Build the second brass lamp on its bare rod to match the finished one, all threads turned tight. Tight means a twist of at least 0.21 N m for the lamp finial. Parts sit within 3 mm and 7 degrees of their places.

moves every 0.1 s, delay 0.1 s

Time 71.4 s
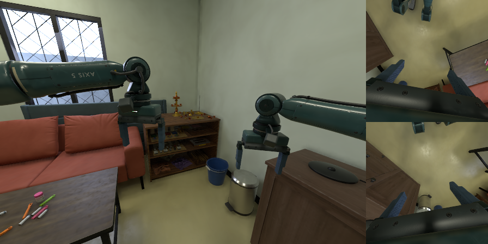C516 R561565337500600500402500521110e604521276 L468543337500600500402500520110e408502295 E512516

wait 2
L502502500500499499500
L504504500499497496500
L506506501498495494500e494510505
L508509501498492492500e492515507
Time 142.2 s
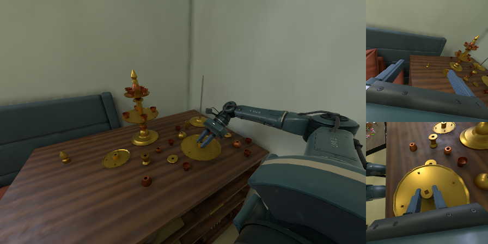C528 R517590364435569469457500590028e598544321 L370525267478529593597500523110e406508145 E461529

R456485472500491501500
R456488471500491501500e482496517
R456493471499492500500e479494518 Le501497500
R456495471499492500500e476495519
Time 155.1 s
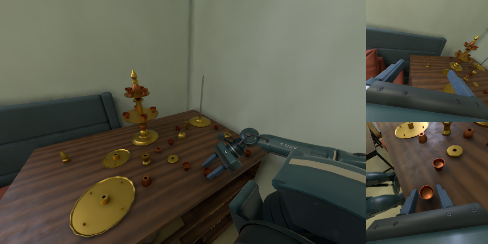C528 R523602337428568486480500598047e615555291 L370525267478529593597500523110e406508145 E461529

R506484521500511500500e500501498
R509491528500515500503e500504497
R511494534500518500500
R511495537500519500500
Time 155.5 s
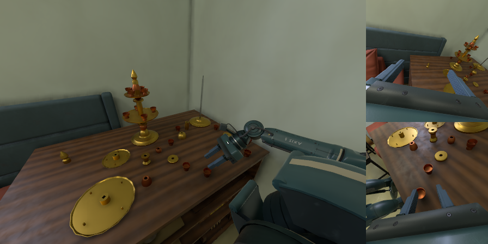C528 R525595345427568496495500600048e615556290 L370525267478529593597500523110e406508145 E461529

R512496537500519500500
R512496537500519500500
R512496537500520499500e499498505
R512496537501520499500
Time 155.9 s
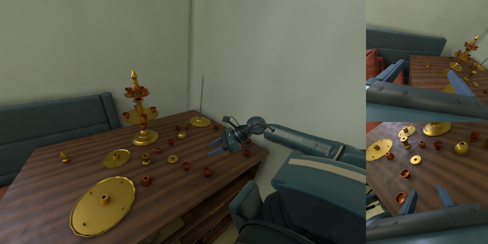C528 R530593361428568516522500597050e615554291 L370525267478529593597500523110e406508145 E461529

R513495537501519500500
R514496536500519500500
R513496536500519500500
R514495537500520500500
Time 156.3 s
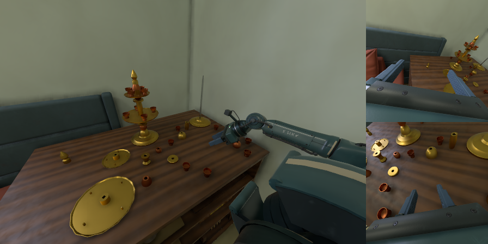C528 R535591374435568533546500589050e614552295 L370525267478529593597500523110e406508145 E461529

R514495536500520499500e495494514
R514496535501519499500e495496513
R514496536501520500500e493496516
R514496536500520500500
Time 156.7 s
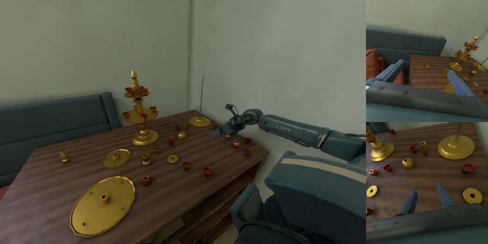C528 R541589392449568552571500570050e612549301 L370525267478529593597500523110e406508145 E461529

R514495535500519500500
R515495535500520499500
R515496534500520499500
R515496533501519500500
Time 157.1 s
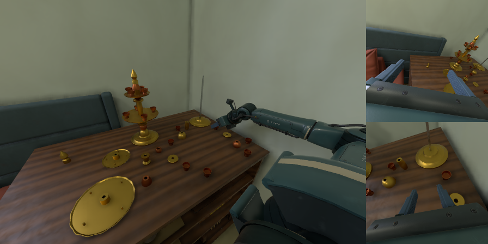C528 R547587407466568565588500547050e608547309 L370525267478529593597500523110e406508145 E461529

R514498531501518500500
R512501528500516500500
R508509523500511500500
R505516517500506499500
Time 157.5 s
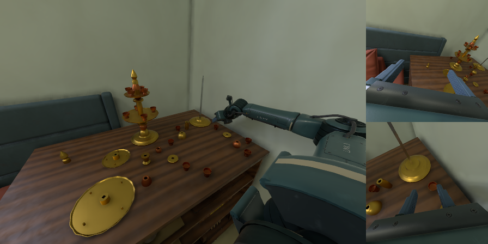C528 R553586421484568571598500522050e602544317 L370525267478529593597500523110e406508145 E461529

R502515510500503499500
R500511505
hold
R500502500
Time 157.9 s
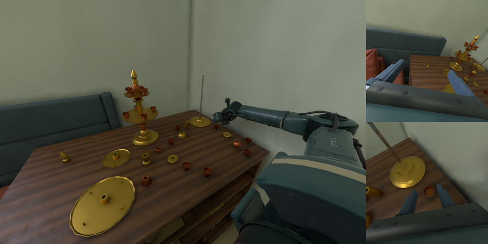C528 R554592426489568572599499516050e598544322 L370525267478529593597500523110e406508145 E461529

hold
hold
R500503502
R500507505
R500513508
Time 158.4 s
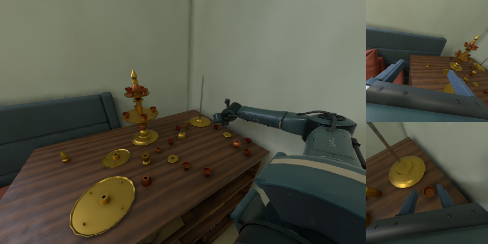C528 R554593426489568572599499516050e598544322 L370525267478529593597500523110e406508145 E461529

R501517508
R501519506
R500516503
R500512500
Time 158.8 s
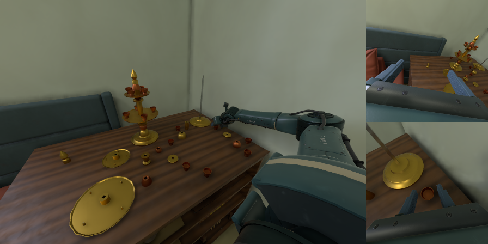C528 R554600429489569572599500516050e595544325 L370525267478529593597500523110e406508145 E461529

R500507500
R501504500
R500501500
hold
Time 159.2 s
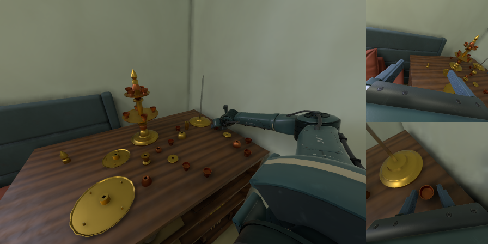C528 R554603429488568572599499516050e594544326 L370525267478529593597500523110e406508145 E461529

R500500500500500501460
R500500500500500501460
R500500500500500500460
R500500500500500499463
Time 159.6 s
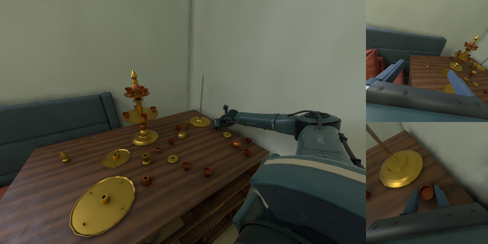C528 R554603429488568572599500516033e594544325 L370525267478529593597500523110e406508145 E461529

hold
hold
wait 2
R500494500
R500487499
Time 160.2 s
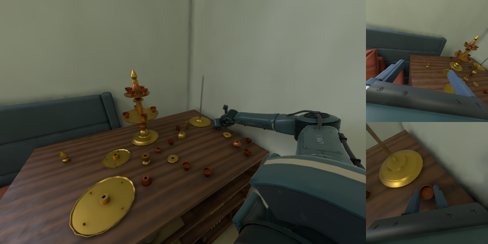C528 R554603429488568572599499516032e594544325 L370525267478529593597500523110e406508145 E461529

R498478494500497501500
R496474488500492501500
R495482480500487500500
R493493474500483500500
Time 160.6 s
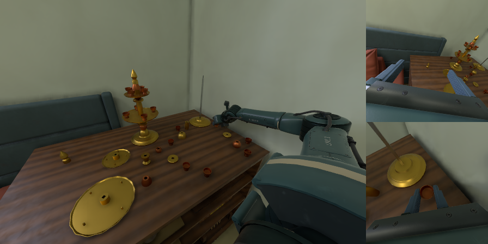C528 R554595427484568571598500521032e598544322 L370525267478529593597500523110e406508145 E461529

R492499471500482500500
R491500470500481501500e515506479
R492501470500481500500e513507480
R492501469500481500500e512507480
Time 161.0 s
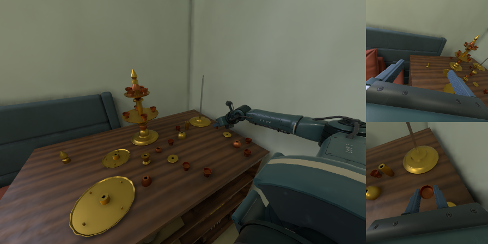C528 R551593415467568565589500546032e605545313 L370524267478529593597500523110e406508145 E461529

R492500469499481500500
R492501469499481501500
R493501468500481501500
R493500468500481500500
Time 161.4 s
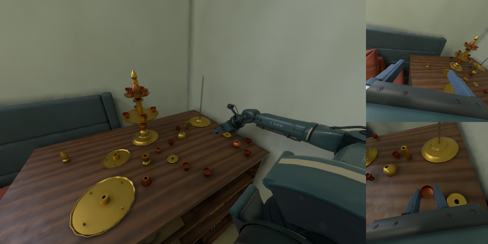C528 R548594402450568553573500568032e609548306 L370525267478529593597500523110e406508145 E461529

R493500469500481500500
R493500469500480500500
R494500468500480500500e504508489
R494500468500481500500e503509490
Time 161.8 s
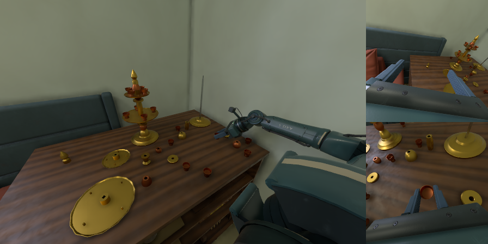C528 R545594388437568538551500586032e612550300 L370525267478529593597500523110e406508145 E461529

R494501468500482500500
R494501468499481500500
R494500467499481500500
R495499468500481500500
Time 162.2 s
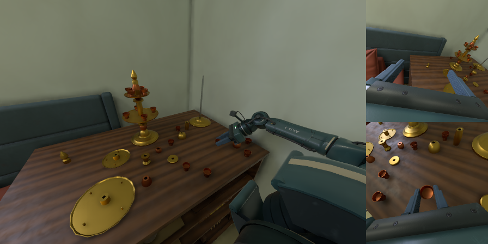C528 R542594374430568519526500597032e613553296 L370525267478529593597500523110e406508145 E461529

R496500468500481500500
R496500468500481500500e501503496
R496501470499483500500e500504498
R496501475499485500500
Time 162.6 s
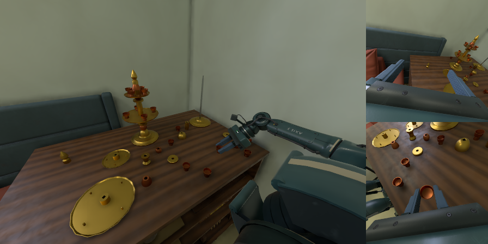C528 R540594360427568499498499600032e614554293 L370525267478529593597500523110e406508145 E461529

R497506481500488500500
R498512486500492500500
R499512493500496501500
R500510498
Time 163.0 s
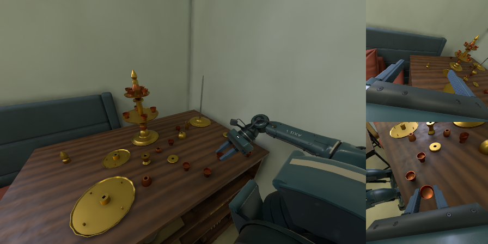C528 R539597352429569486481500598032e614554293 L370525267478529593597500523110e406508145 E461529

R500508500500500500500
R500508500
R500508500
R500509500
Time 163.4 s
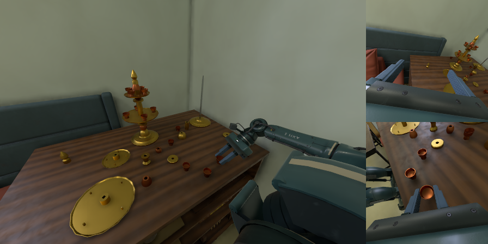C528 R539601351428568485479500598032e614554293 L370525267478529593597500523110e406508145 E461529

R500508500
R500507500
hold
hold
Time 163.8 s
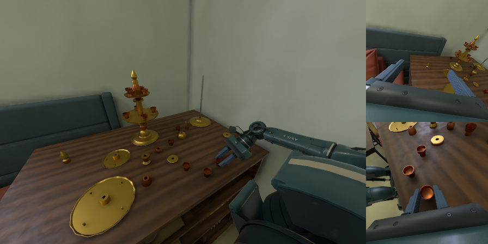C528 R539604351428568485480500598032e614554294 L370525267478529593597500523110e406508145 E461529

hold
R500503500500500500515
R500502500
R500497501
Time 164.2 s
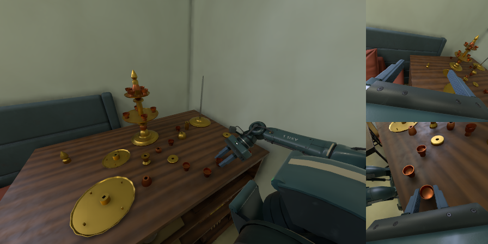C528 R539604351428568485479500598037e614554294 L370525267478529593597500523110e406508145 E461529

R500488502500501500500e500502499
R499481507500503500500e500503499
R499478514500506500500
R498482527500510501500
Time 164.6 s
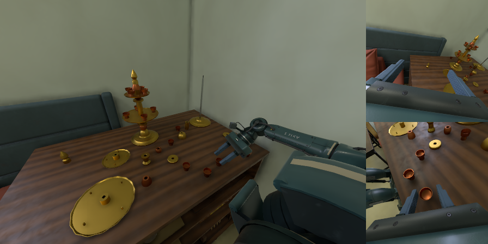C528 R539598353428568487483500598047e614555293 L370525267478529593597500523110e406508145 E461529

R497490537499515502479
R496494544500518502500
R497495546500519501500
R497495547500519502500
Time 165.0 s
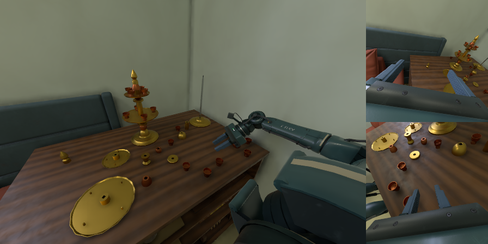C528 R537594369425566503505500600034e612553299 L370525267478529593597500523110e406508145 E461529

R497495547501519502500
R497495548501519501500e491497517
R498495549501520501500e490496518
R498494549502520502500
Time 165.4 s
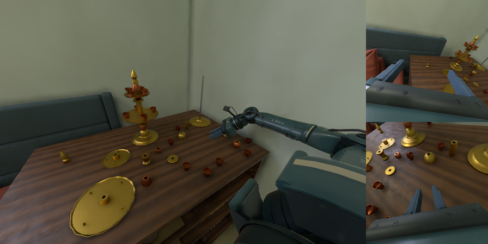C528 R536591389427564524532500595026e608550307 L370525267478529593597500523110e406508145 E461529

R499495547501519502500
R499495547501520501500
R499495548502520501500
R499495547502520501500
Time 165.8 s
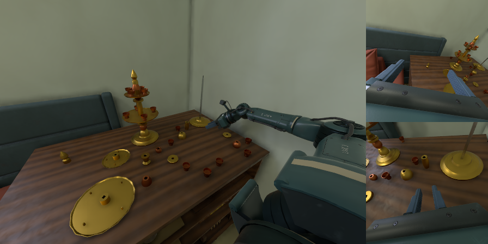C528 R535589410436562545557500582026e603546316 L370525267478529593597500523110e406508145 E461529

R500495547502520501500
R500495547502519501500
R500495546502519501500
R500497543502518500500
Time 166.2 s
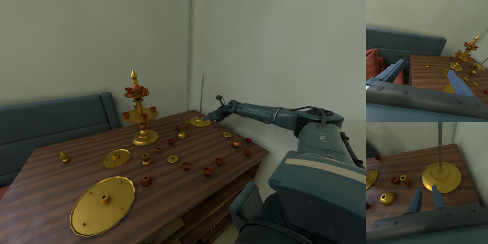C528 R535587430449560562578500563026e594542326 L370525267478529593597500523110e406508145 E461529

R500501538502516500500
R499509529501511500500
R498516521501507500500
R499516512
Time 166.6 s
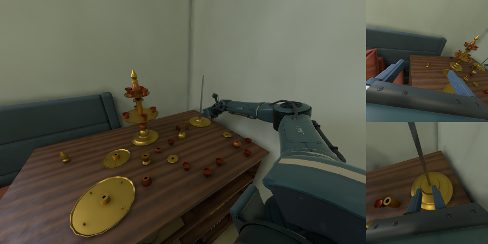C528 R534588443461558571588500548026e582540335 L370525267478529593597500523110e406508145 E461529

R500511506
R500505502
hold
hold
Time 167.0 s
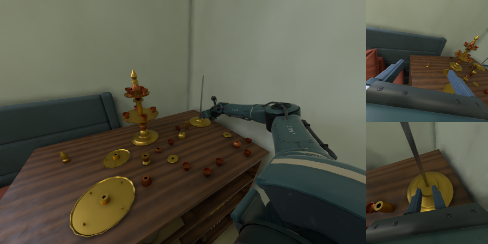C528 R534593446463558573589500545026e578542337 L370525267478529593597500523110e406508145 E461529

hold
R499501503
R497502507
R494504513
R492505517
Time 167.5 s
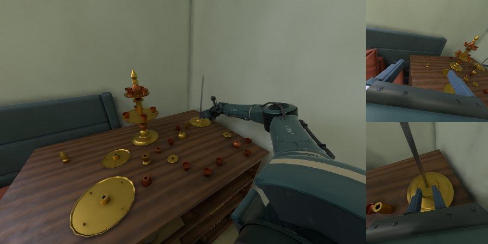C528 R533593448463558573589500545026e576542338 L370525267478529593597500523110e406508145 E461529

R492505517
R493503514
R495502510
R497501506
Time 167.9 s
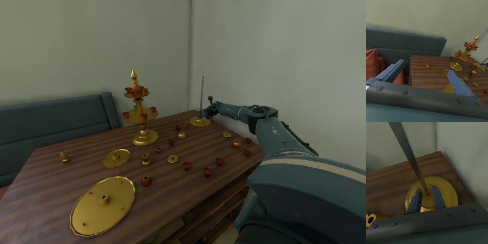C528 R530595454463558572589500546026e566547342 L370525267478529593597500523110e406508145 E461529

R499500503
R500500501
hold
R500500500500500500474
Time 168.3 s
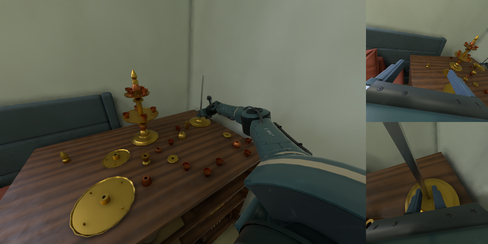C528 R529595456463558573589500545026e562548343 L370525267478529593597500523110e406508145 E461529

hold
hold
hold
R500500500
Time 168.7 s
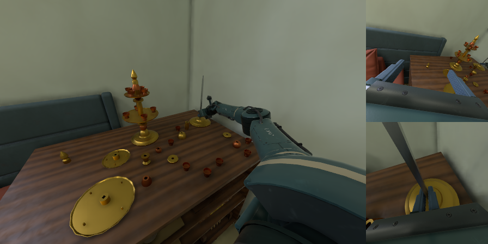C528 R529595456463558573589500545008e562548343 L370525267478529593597500523110e406508145 E461529

hold
hold
hold
R500500498
R501500495
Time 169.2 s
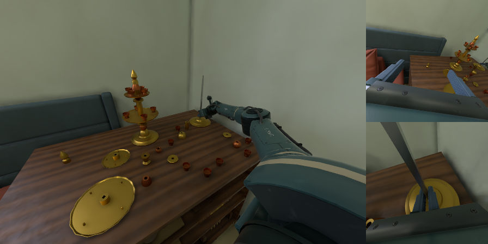C528 R529595456462558572589500546008e562548343 L370525267478529593597500523110e406508145 E461529

R501500491
R502500486
R503500481e525483492
R504500477e526482490 Le501498500
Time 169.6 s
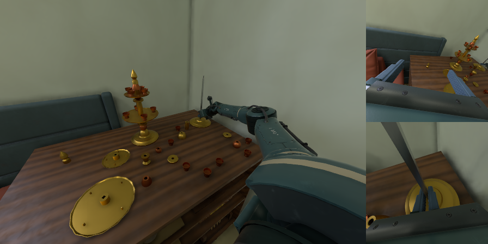C528 R529595453463558573589500545008e567546342 L370525267478530593597500523110e406508145 E461529

R504501474e527486488
R504501473e527491486
R503501473e526495486
R503502473e526501485
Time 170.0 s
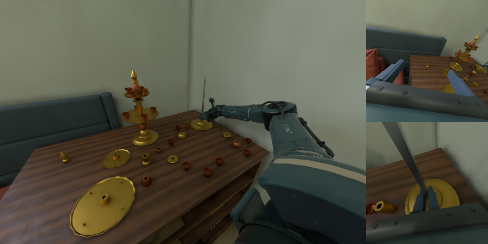C528 R531595444463557573589500545008e577540337 L370525267478529593597500523110e406508145 E461529

R502502473e524503485
R502502473e524505484
R502501473
R503502473
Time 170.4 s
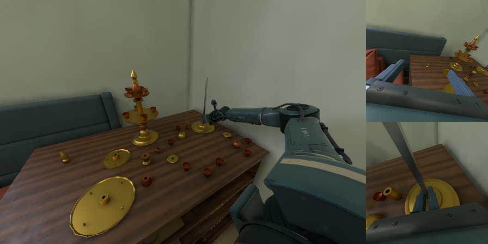C528 R532595435463557573589500545008e587541331 L370525267478529593597500523110e406508145 E461529

R502502473
R502502473
R502502473
R502502473
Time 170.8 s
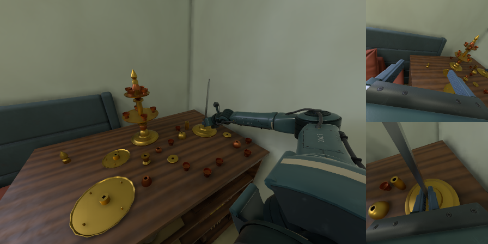C528 R533595425463557573589500545008e595543325 L370525267478529593597500523110e406508145 E461529

R501502472
R501502472
R501502473
R501502473
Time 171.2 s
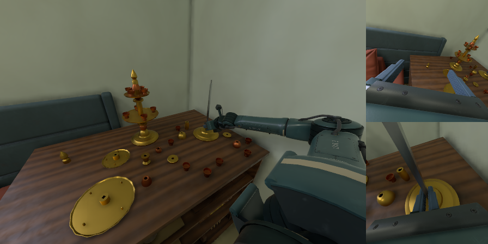C528 R534595415463557573589500545008e601545318 L370525267478529593597500523110e406508145 E461529

R501502473
R501502472
R501502472
R500502472e510509482
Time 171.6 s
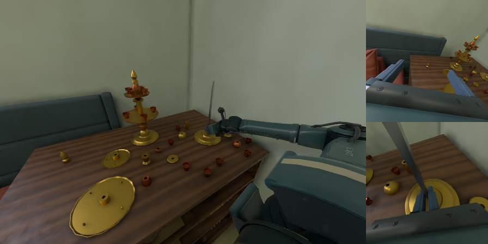C528 R535595405463557574589500545008e606547311 L370525267478529593597500523110e406508145 E461529

R500502473
R500502474
R500502477
R499502481
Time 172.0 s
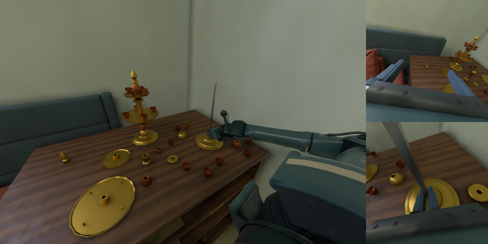C528 R535595396463557574589500545008e610550304 L370525267478529593597500523110e406508145 E461529

R499502486
R499502489
hold
hold
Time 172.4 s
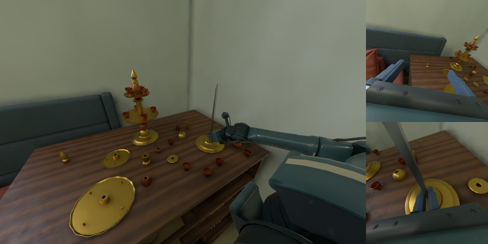C528 R535595391463557574589500545008e611551301 L370525267478529593597500523110e406508145 E461529

hold
R499502494499500500512 L502501501501502500460
R500501494 L504503504502504500460
R501495494500500500500 L506507508503508500460
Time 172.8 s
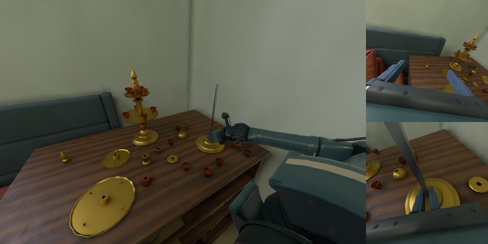C528 R535595390463558573589500545015e611551301 L371525267480529594598500521101e405509145 E461529

R503489495 L509510512505512501463
R504485490 L513512516506515501500
R506483484 L516513518507516500500e469566516
R507485482 L516511519506515499500e470579526
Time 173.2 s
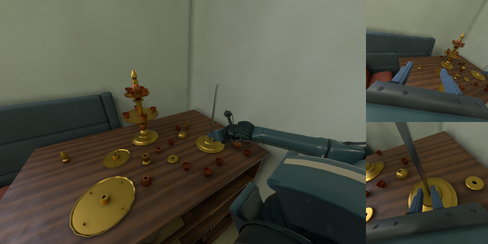C528 R537590387464558573590500545020e613552298 L375529273497522598600500503065e395526147 E461529

R505488482 L515509519505513499500e477576532
R501490482 L514508520504511499500e484560536
R484494483 L521507529504513499500
R463498486500500500540e492503524 L529506539504515499500
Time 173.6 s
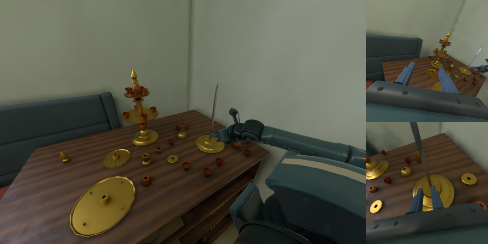C528 R538585379464558573590500544020e615553290 L382533282517515598599500483060e385556160 E461529

R452501491500500500540 L533503545502514499500
R451502495500500500540 L533499546501511500500
R452503505498500499540 L533496545500508500500
R452504518497500499533 L532495546499506500500
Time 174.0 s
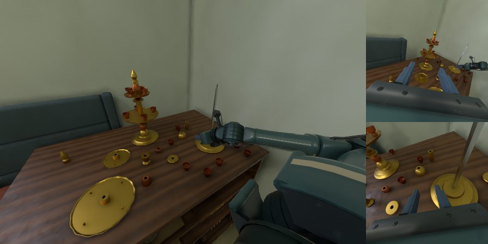C528 R518585375464558573590500545044e610551305 L396534301535512593594500465060e380568184 E461529

R460504532495499498500 L530493546498504501500
R470504542494499497500 L530492546498503501500
R479504545494500497500 L530492545498503500500
R484507542495500498500 L530492545498503500500
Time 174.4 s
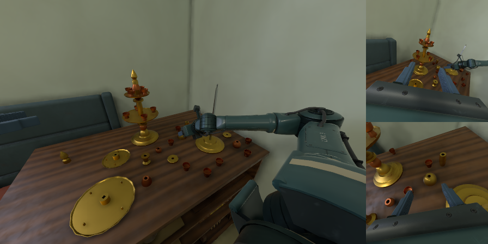C528 R502587390466564568589500545072e594541326 L409531320541515590591501458060e379567207 E461529

R489512531497499498500e475490517 L529492545498503501500
R493517521498499499500 L530491545498502501500
R497515512 L529492544497502500500
R499512506 L529492544497502500500
